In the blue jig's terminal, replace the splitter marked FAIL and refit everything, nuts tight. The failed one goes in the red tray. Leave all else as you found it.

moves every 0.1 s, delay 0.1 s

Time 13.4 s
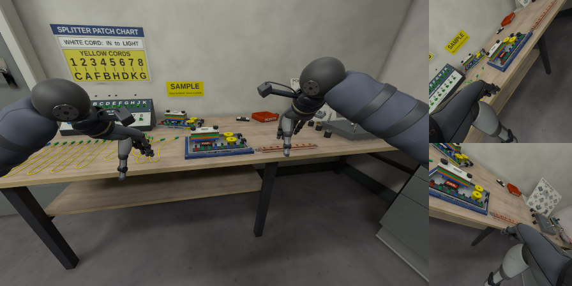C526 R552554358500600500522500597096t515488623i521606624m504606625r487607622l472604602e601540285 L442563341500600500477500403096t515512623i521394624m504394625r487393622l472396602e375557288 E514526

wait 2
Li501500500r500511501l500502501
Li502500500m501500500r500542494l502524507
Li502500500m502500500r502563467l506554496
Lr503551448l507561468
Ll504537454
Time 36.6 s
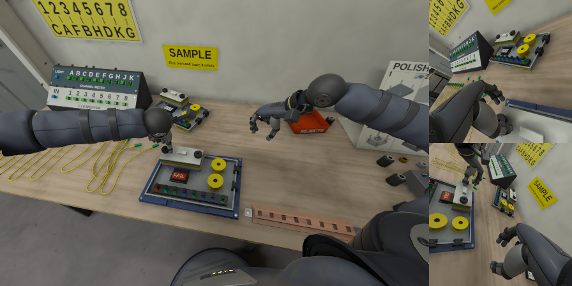C548 R539594346500600501429499570040t515519625i524574625m506574625r490540566l478539560e625556289 L450613350500600499548500412045t518488625i524428625m506428625r490460566l479461560e395545287 E485548

L489500510501512499500t500490499
L487500504501512500500t496491499
L488500498500512500500t493494500
L490500493500513500500t492498500
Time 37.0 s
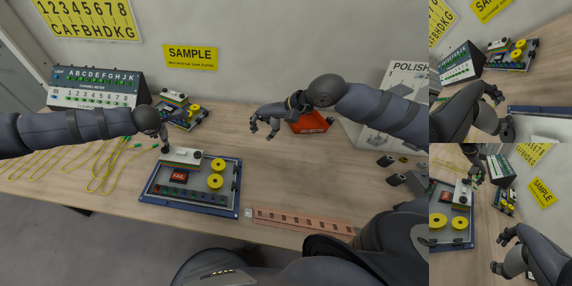C548 R539594346500600500428499570040t515519625i524574625m506574625r490540566l478539560e625556288 L446612352500600500532500405032t520475624i524428625m506428625r490460566l479461560e389546282 E485548

L495501488500513500500t493502500
L500501485500513500500t494505501
L506501485500513500500t497509501
L511500487500513500500t499510501e496496495
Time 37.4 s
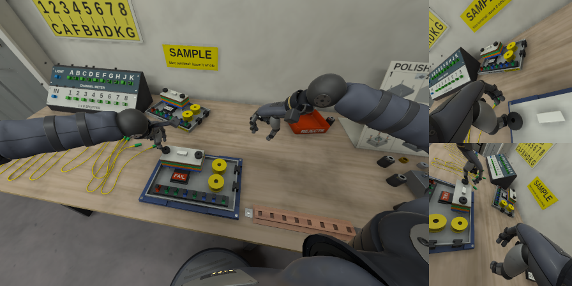C548 R539594346500600500429500570040t515519625i524574625m506574625r490540566l478539560e625556288 L446612347500600500513500401031t511474624i524428625m506428625r490460566l479461560e384546277 E485548

L515500491500512500500t502509501
L517500496500512500500t505507501
L518500502500512500500t507503501
L516500508500512500500t508500501
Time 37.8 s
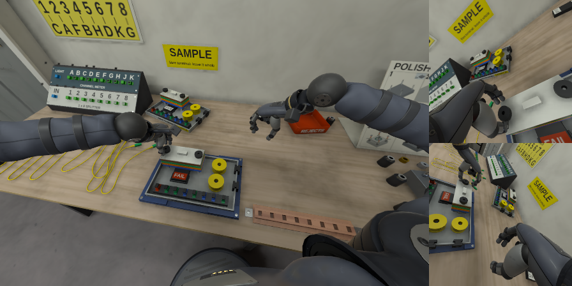C548 R539593346500600501429499570040t515519625i524574625m506574625r490540566l478539560e625556289 L452612345500600500494500400043t511486624i524428625m506428625r490460566l479461560e385545278 E485548

L512499512501512499500t507496500
L508499515501512499500t505492500
L501500515501512500500t501489499
L496500514500512500500t498489499
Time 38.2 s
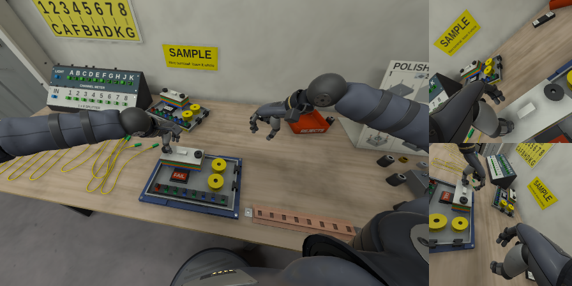C548 R539594346500600501429499570040t515519625i524574625m506574625r490540566l478539560e625556289 L456612350500600500476500403041t520484625i524428625m506428625r490460566l479461560e386545280 E485548

L491500510500512500500t496492499
L487499505501513500500t493495499
L486500498500513500500t492499500e490498490
L487501493500512500500t493504501e490497489
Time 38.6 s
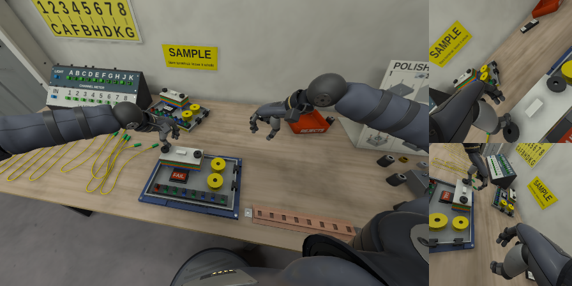C548 R539594346500600500428499570040t515519625i524574625m506574625r490540566l478539560e625556288 L453612352500600500458500409028t517471623i524428625m506428625r490460566l479461560e384545277 E485548

L491501488500512500500t495507501
L496501484500512500500t498510501
L501500483500512500500t501510501
L506500483499512500500t504509501
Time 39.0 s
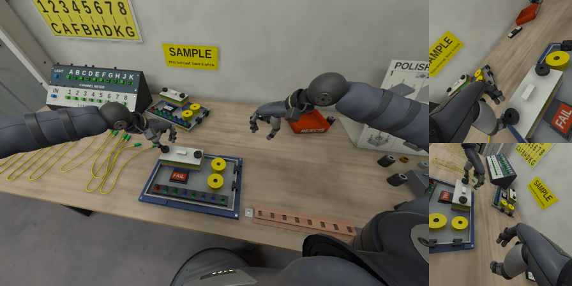C548 R539593346500600500429500570040t515519625i524574625m506574625r490540566l478539560e625556288 L451612346500600500442500419035t509478623i524428625m506428625r490460566l479461560e380545273 E485548

L503500486500508500500t505507501
L497499489t507503501
L495499494t504500501
L497499498t501496500
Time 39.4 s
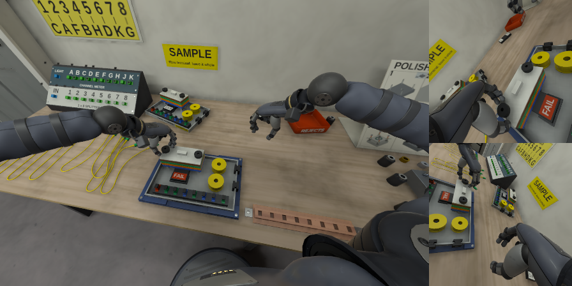C548 R539593346500600501428499570040t515519625i524574625m506574625r490540566l478539560e625556289 L451611342500600501436500423041t515484625i524428625m506428625r490460566l479461560e378546270 E485548

Lt500495500
hold
Lt500496500i500503500m500503500
Lt500494500i500505500m500504500
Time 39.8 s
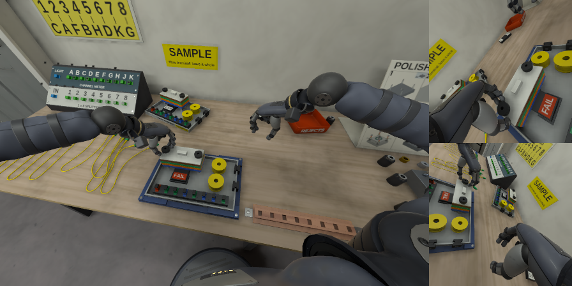C548 R539593346500600501429499570040t515519625i524574625m506574625r490540566l478539560e625556289 L450611342500600500436500423035t516479625i524429625m506428625r490460566l479461560e378545270 E485548

Li500505500m500504500
Lt499495500i500505500m500504500
Lt499495500i500505500m500504500
Lt500500499i499500500m500504501
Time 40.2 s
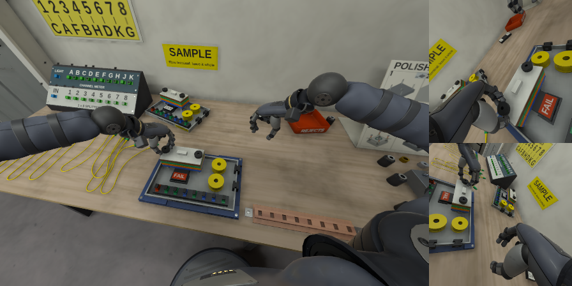C548 R539593346500600501429499570040t515519625i524574625m506574625r490540566l478539560e625556289 L451611342500600500436500423026t515475625i524434626m506434625r490460566l479461560e378545270 E485548

Lt500500499m500504500
Lm500505500
Li500501500m500501500
Lt500493499i500504499m500502499r500500499l500500499
Lt501488498i500506499m500504498r500500497l500500497
hold
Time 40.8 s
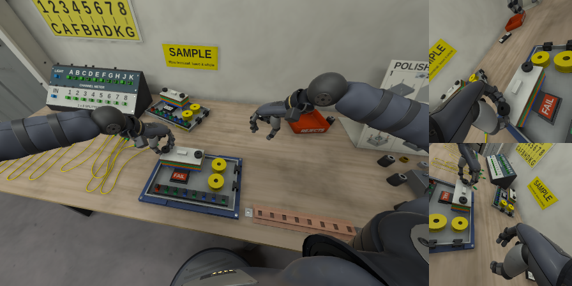C548 R539593346500600501429499570040t515519625i524574625m506574625r490540566l478539560e625556289 L451611342500600500436500423024t515475624i524434625m506437625r490460566l479461559e378545270 E485548

Lr500500497
Lr500500497l501499498
Ll501499498
Lr500500497l501499498
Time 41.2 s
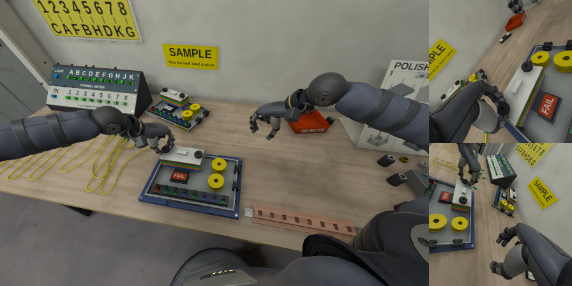C548 R539593346500600501429499570040t515519625i524574625m506574625r490540566l478539560e625556289 L451611342500600500436500423023t515474624i524434626m506437625r490460561l479460555e378545270 E485548

Lr500500497l500500498
hold
Lr500499497l500500498
hold
L500500500499498500500
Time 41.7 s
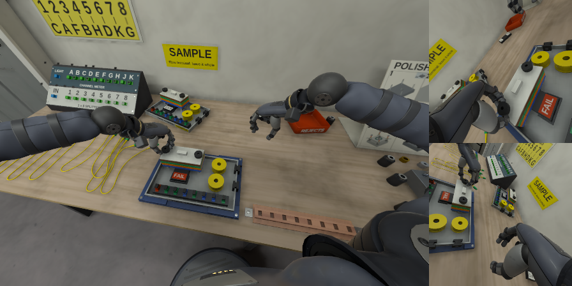C548 R539593346500600501429499570040t515519625i524574625m506574625r490540566l478539560e625556289 L451611342500600500436500423023t515474624i524434626m506437625r490459558l479460552e378545270 E485548

L500500499499487500500r500499499l500499499e501499501
L500500499500473500500
L500500499500466500500
L501500500500460500500t501489497i499506498m500505498r499499499l500499499
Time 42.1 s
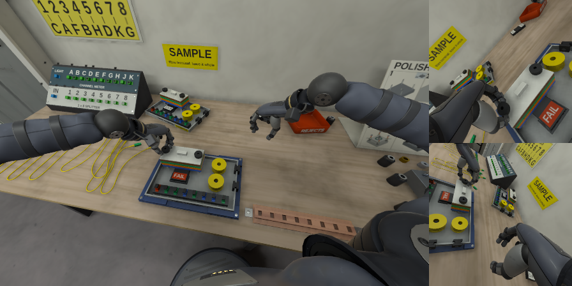C548 R539593346500600501429499570040t515519625i524574625m506574625r490540566l478539560e625556289 L450611342500600500465500406023t515473624i524434626m506437625r490458557l478459552e379545271 E485548

L501500501500454500500t502488497i499507498m500506498
L501500501500450500500t502486496i499507498m500507497
L501500500500447500500t503486496r500499500e532501531
L501500500500445500500
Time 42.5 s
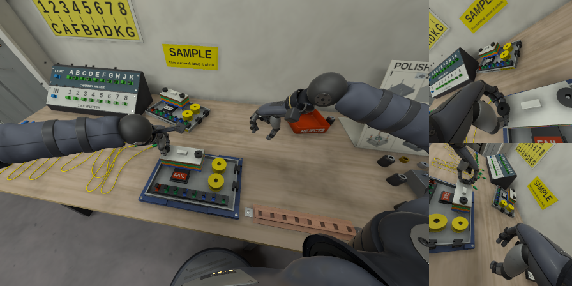C548 R539593346500600501429500570040t515519625i524574625m506574625r490540566l478539560e625556289 L450612342501600500537500407022t514473624i524435625m507437625r490457556l478458551e389547282 E485548

L501500500500445501500m499506498e541504531
L501500500499445501500e543502528
L501500501499445500500e542493523
L500498501499459500500e532489515
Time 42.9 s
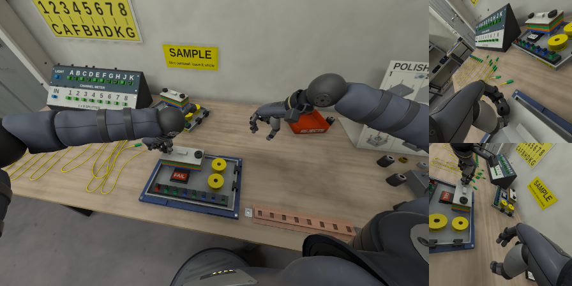C548 R539594346500600501429499570040t515519625i524574625m506574625r490540566l478539560e625556289 L451612342500600501593500464022t514474624i524435625m506438625r490457556l478458551e406547294 E485548

L500496501499481500500
L500496501
Le501496500
hold
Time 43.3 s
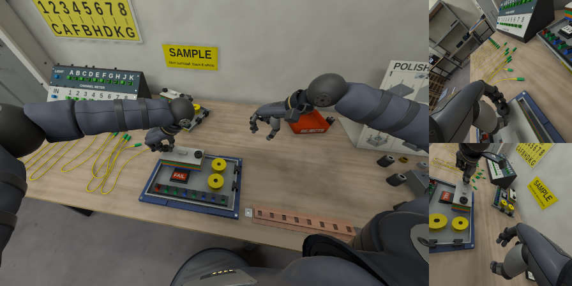C548 R539594346500600501429499570040t515519625i524574625m506574625r490540566l478539560e625556289 L451611342500600500598500480022t515474624i524435625m506438625r490457556l478458551e410545295 E485548

hold
L499499500
Rt500498500i500502500m500502500 L499495500
L499490500500501500500
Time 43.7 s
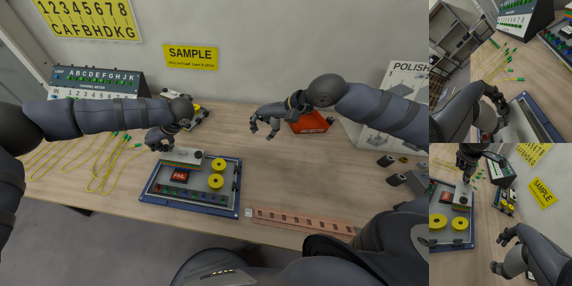C548 R539594346500600501429499570041t515519625i524574626m506575625r490540566l478539560e625556288 L450610342500600500598500480022t516473624i524435625m506438625r490457556l478458551e410544295 E485548

Rt500499500 L498489500500505500500t502490498i499505499m500503499e497484496
L496490499500509500500e494477493
L491492496500513500500e487482490
L486494495499517500500
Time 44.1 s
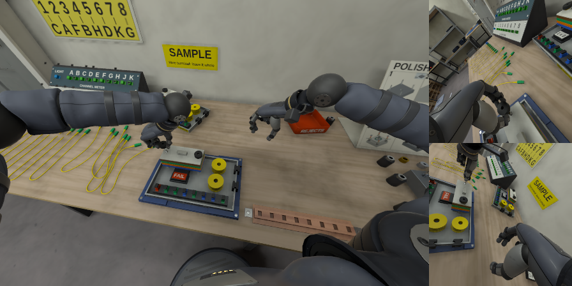C548 R539594346500600500429499570043t515518625i524576626m506576625r490540566l478539560e625556289 L448605341500600501595500468023t516473624i524434626m506437625r490457556l478458551e406537292 E485548

L482496496499518500500
L482498496500518500500
L483499495500518500500
R500500500500501500500 L483499495500518500500
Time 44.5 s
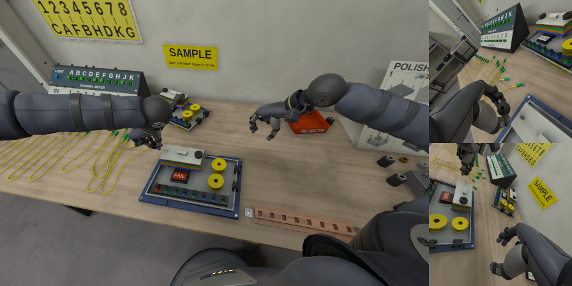C548 R539594346500600500429499570043t515518625i524576626m506576625r490540566l478539560e625556288 L441604339500600500582500443023t516473624i524434626m506437625r490457556l478458551e395535285 E485548

R500500500500508500500 L481499496500517500500
R500500500500515500500 L479500496500517500500
R500499500500518500500 L479500495500518500500
R499499500500518500500 L480501494501518500500t500491498
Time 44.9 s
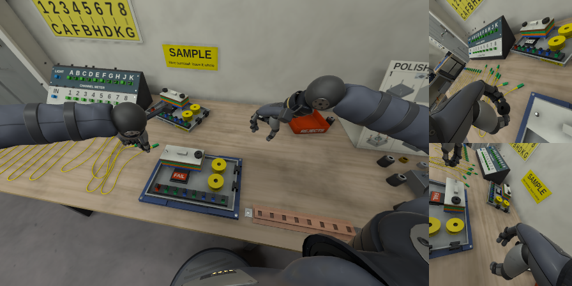C548 R539594346500600500443500582043t515518625i524576626m506576625r490540566l478539560e625556289 L432604337500600500564500423023t516473624i524434626m506437625r490457556l478458551e383535274 E485548

R499500499500518500500 L482502495501518500500
R499500499500517500500 L484505496500518500500
R493501499500513500500 L486509497500517500500
R485503498500510500500 L488512497500517499500
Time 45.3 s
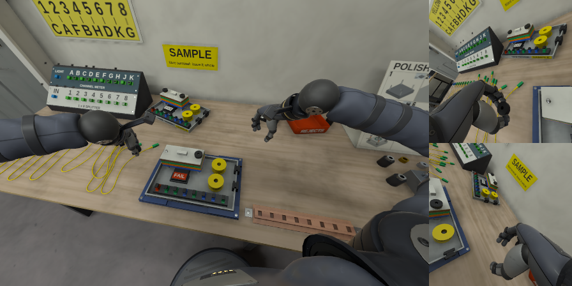C548 R538594346499600501464499593043t515518625i524576626m506576625r490540566l478539560e622557294 L425606335500600500541501409023t516473624i524434626m506437625r490457556l478458551e374538263 E485548

R476506496499511499500 L490514498500518499500
R468507495499513499500 L492515498500518500500
R462508495500515500500e461509544 L493517499500518500500
R460509494500516500500 L494517499500518500500
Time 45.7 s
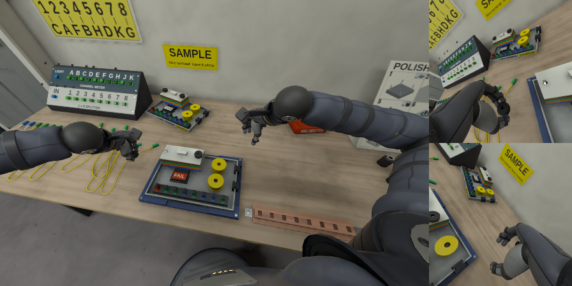C548 R525597344500600500483500599043t515518625i524576626m506576625r490540566l478539560e609562310 L422613334500600500515500401023t516473624i524434626m506437625r490457556l478458551e369543255 E485548

R460508494500517500500 L496517499500517500500
R460508494500517500500 L498518498500517500500
R460509494500517500500e442500532 L498517499500518500500e498503496
R460509493500517500500e443488527 L498517500500518500500e500501499
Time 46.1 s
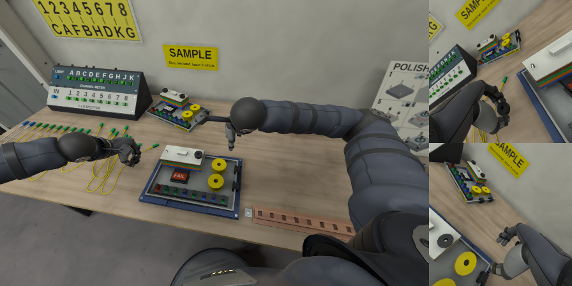C548 R507601341500600500509500600043t515518625i524576626m506576625r490540566l478539560e585565326 L420621334500600500488500401023t516473624i524434626m506437625r490457556l478458551e367546252 E485548

R461508494500517500500e443484522 L499516500500518500500e500501501
R461508494500516500500e443484516 L499516499500517499500e500502501
R463508494500516500500e446483511 L499513500501514500500e500501501
R466507495500514500500e451482506 L500511500501510500500e500500501
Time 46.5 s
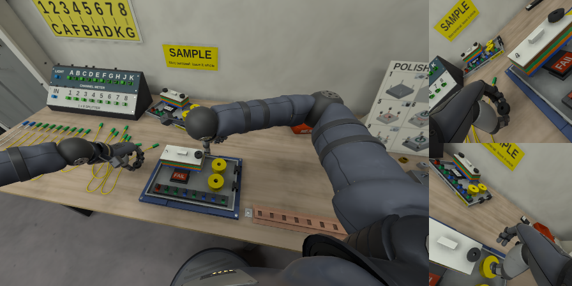C548 R490605338500600500533500594043t515518625i524576626m506576625r490540566l478539560e560558333 L420628334500600500464500407023t516473624i524434626m506437625r490457556l478458551e368546252 E485548

R474505496500511500500e463484503 L501511500500506500500t499491498i498506498m501503499
R483503497500508500500e477486501 L501512499
Re489492500 L500508499e501501502
R498500500 Le499503498
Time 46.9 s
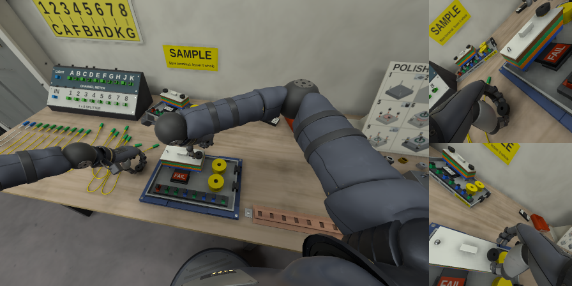C548 R482606337500600500544499590043t515518625i524576626m506576625r490540566l478539560e548552333 L420633334500600500459500409023t514474624i523434625m507437625r490457556l478458551e369547254 E485548

hold
hold
Lt501493499i500504499m500503499
L500501501t500498500i500501500m500501500
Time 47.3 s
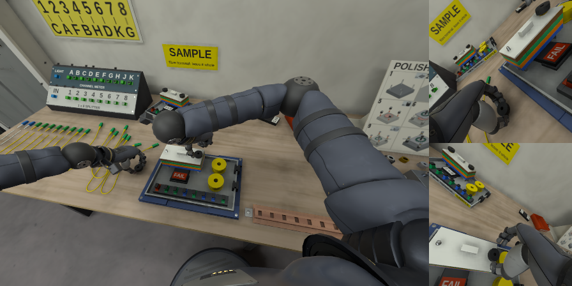C548 R482606337500600500544500590043t515518625i524576626m506576625r490540566l478539560e548552333 L420632334500600500459500409023t514474624i523434625m507437625r490457556l478458551e368547254 E485548

Lt500501500i500499500m500499500
Lt500502500i500498500m500498500
Lt500503500i500496500m500496500
Lt500504500i500496500m500495500
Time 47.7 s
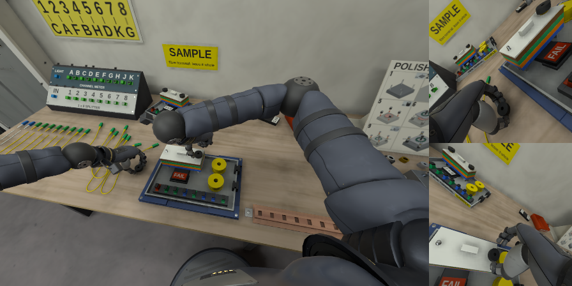C548 R482606337500600500544500590043t515518625i524576626m506576625r490540566l478539560e548552333 L420632334500600500459500409028t514476625i523432625m507435626r490457556l478458551e368547254 E485548

Lt500504500i500495500m500491500r500502503l501502502
Lt501503500i500496500r500503504l500501503
R500501499t500504500i500496500m500497500 L500499500r500502507l501502506
R501506499t500506500i500495500m500495500e500497500 L500491499l500501503
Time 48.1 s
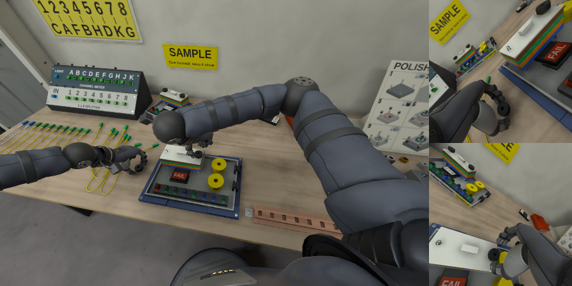C548 R482606337500600500544500590042t515519625i524575626m506576625r490540566l478539560e548552333 L420632334500600500459500409039t515480625i523427625m507426626r490460560l478460554e368547254 E485548

R501511499t500506500i500495500e500492500 L500481499r500500504l501502503
R500512499t500505500i500495500m500495500e499492500 L500471499500499500500r500500502l501501503
R500511499t500505500i500495500m500495500e499496500 L499465497500497500500r500500502
R500507500t500505500i500494500m500495500e499495500 L497459494500496500500r500500502
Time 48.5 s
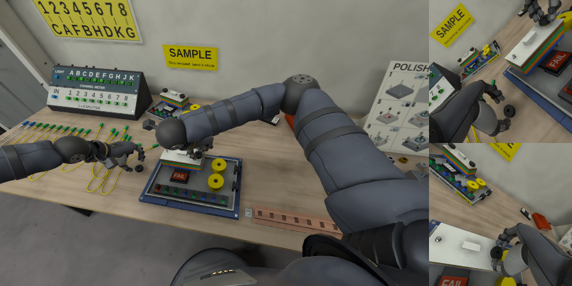C548 R482611336500600500544500590028t515526625i524568626m506569625r490540566l478539560e547550333 L420621333500600501461501408039t515481625i523426625m507426626r490460565l479461558e367543250 E485548

R500504500t500505500i500494500m500495500e497491499 L494457490499495500500l500500501
Rt500500499i500494500m500498500 L490459483500495500500
Rt501508498i499497499m500497499 L486464477500495500500
Rt502517495i499493497m500494497r500500497l501500497 L482469472499496500500
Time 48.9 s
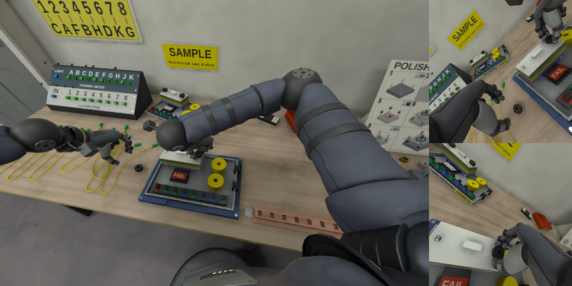C548 R482611337500600500544500590024t515526624i524565626m506566625r490540566l478539560e547547333 L415603326500600501468501405040t515481625i523426625m507426626r490460566l479461559e364538237 E485548

Rt503525492i498490496m500490496 L480475467499496500500
Rr500500497 L480480466500496500500
R500500500500498500500i498489497r500500497l501500498 L481483469500496500500
R500501501500480500500t502522493l501500498e516489500 L485487477
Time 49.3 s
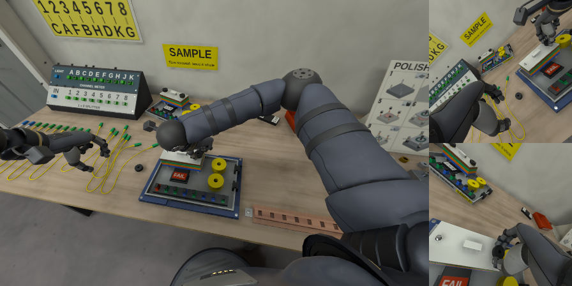C548 R482612336500600500543500590022t515529624i524565625m506566625r490540562l479539556e547547333 L407593312500600501474501403040t515481625i523426625m507426626r490460566l479461559e361543218 E485548

R500501501500458501500r500500497l500500498 L491491485499499500500
R501501500500448500500r500500497l500500498e548488497 L496495492499499500500
R502500500500449500500
R501500500500466500500r500501497l500501498
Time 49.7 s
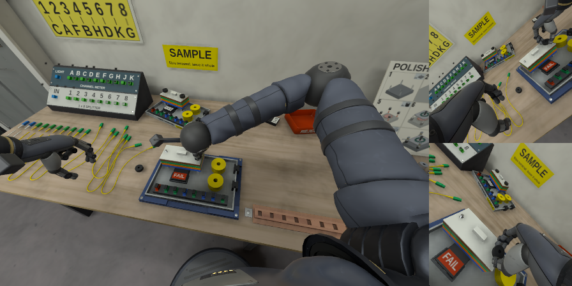C548 R482612337500600500476500597022t515529624i524565625m506566625r490540559l479539554e564543332 L404591308500600500475500403040t515481625i523426625m507426626r490460566l479461559e361546213 E485548

hold
R500501500500498500500
Rr500501499l500501499
Rt501518494i499491497m500492497
